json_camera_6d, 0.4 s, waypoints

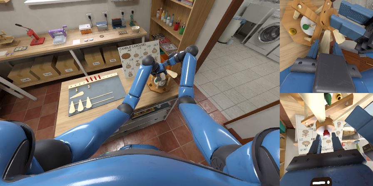R 193 -233 754, -53 7 85, -65 61 -46, 36. L 176 -149 730, 57 15 81, 82 -21 -54, 48. Base. Camera 1498, 0 -58 -82
{"right": {"position": [0.193, -0.233, 0.754], "rotation": [0.550, 0.788, 0.276, -0.647, 0.611, -0.456], "gripper": 0.036}, "left": {"position": [0.176, -0.149, 0.730], "rotation": [-0.087, -0.967, 0.239, 0.819, -0.206, -0.536], "gripper": 0.048}, "base": [0.000, 0.000, 0.000]}

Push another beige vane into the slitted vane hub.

{"right": {"position": [0.194, -0.233, 0.754], "rotation": [0.395, 0.893, 0.215, -0.828, 0.448, -0.338], "gripper": 0.036}, "left": {"position": [0.124, -0.143, 0.706], "rotation": [-0.126, -0.967, 0.222, 0.843, -0.222, -0.489], "gripper": 0.048}, "base": [0.000, 0.000, 0.000]}
